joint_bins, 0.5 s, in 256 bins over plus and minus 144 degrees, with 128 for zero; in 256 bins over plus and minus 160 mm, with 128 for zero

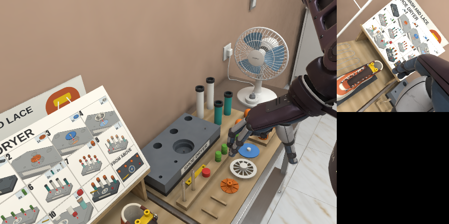R joints 151 -4 -92 105 -67 81 -74, 296 155 461, 0 0 -100, 100 0 0, 81, tips 13 -10 103, 20 89 104, 5 90 105, -9 34 59, -18 32 55. Torso joints 713. Base. Camera 322 514 794, 30 -77 -57, -95 -31 -8

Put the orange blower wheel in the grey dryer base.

126 130 128 129 130 125 131 255 128 128 128 128 128 128 128 128 128 128 128 127 128 128 126 128 128 128 128
